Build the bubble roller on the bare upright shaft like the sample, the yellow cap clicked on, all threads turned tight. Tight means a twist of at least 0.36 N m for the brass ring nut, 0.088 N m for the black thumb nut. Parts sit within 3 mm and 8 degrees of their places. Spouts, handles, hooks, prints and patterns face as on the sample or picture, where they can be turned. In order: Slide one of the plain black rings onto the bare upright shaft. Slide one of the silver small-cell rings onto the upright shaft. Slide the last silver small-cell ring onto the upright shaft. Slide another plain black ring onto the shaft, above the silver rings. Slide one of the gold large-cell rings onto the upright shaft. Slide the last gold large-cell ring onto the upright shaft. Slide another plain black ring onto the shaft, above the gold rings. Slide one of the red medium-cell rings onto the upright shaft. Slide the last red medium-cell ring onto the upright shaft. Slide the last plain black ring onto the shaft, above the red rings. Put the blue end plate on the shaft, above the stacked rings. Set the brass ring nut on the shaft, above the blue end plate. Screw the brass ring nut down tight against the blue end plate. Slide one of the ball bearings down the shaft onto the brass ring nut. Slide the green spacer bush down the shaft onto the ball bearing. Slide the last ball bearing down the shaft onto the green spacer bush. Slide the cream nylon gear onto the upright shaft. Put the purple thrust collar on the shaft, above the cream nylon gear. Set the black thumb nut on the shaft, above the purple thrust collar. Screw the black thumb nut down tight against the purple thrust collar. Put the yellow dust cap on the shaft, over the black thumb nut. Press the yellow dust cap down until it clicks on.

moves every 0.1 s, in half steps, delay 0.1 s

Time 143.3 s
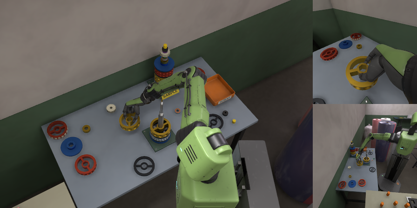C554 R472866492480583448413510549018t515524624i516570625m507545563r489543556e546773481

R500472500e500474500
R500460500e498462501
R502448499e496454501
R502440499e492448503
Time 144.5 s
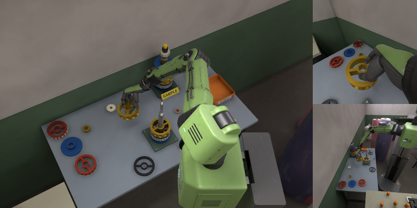C554 R472839492480582447413510548018t517524624i516570625m507545563r489543556e545746481

R503458497e504460499
R503468497e506470498
Rt502521494
hold
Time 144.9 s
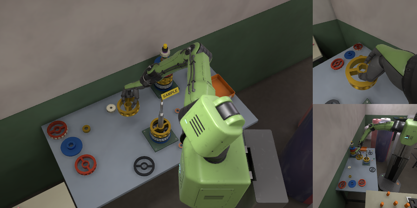C554 R472831492480583448413509549018t517524624i516570625m507545563r489543556e546738481

hold
hold
R498496501
hold
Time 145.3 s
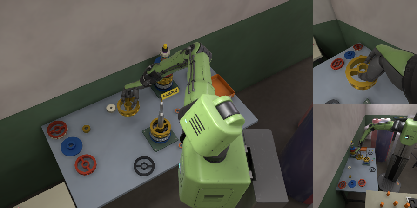C554 R472832492479583448413510549018t516524624i516570625m507545563r489543556e546738481

B500500496
R500498500 B500500486
B500500473
R503498501 B500500461
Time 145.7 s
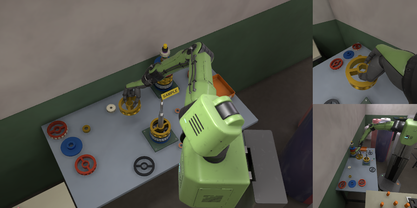C554 R476831494478583449415510551018t516524624i516570625m507545563r489543556e548737481

R505498503 B500500451
B500500442
B500500435
B500500429
